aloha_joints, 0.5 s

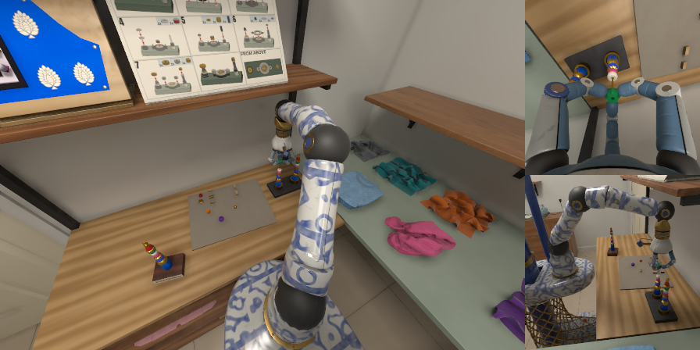R joints 45 38 31 73 -19 74 -52, 546 -238 972, 0 0 -100, 78 62 0, 18, tips 0 -17 132, 15 8 132, -15 8 132. Torso joints 473. Base. Camera 14 115 1501, 65 -32 -69, -44 -90 0
[0.778, 0.662, 0.538, 1.274, -0.334, 1.293, -0.913, 0.13, 0.000, -0.017, 0.132, 0.015, 0.008, 0.132, -0.015, 0.008, 0.132, 0.473, 0.000, 0.000, 0.000]

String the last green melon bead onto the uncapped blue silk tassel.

[0.777, 0.684, 0.526, 1.322, -0.345, 1.225, -0.902, 0.02, 0.000, -0.016, 0.131, 0.011, 0.005, 0.130, -0.012, 0.007, 0.130, 0.473, 0.000, 0.000, 0.000]
